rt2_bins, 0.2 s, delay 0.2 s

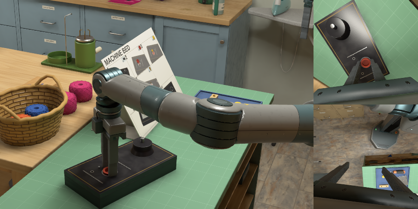R 364 -337 295, 0 0 -100, 0 100 0, 128. L 592 577 65, 0 0 -100, -86 50 0, 38. Base. Camera -193 1541 843, 50 -76 -42, -83 -56 3

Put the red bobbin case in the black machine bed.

0 128 128 128 128 128 128 0 128 128 128 128 128 128 255 128 128 128
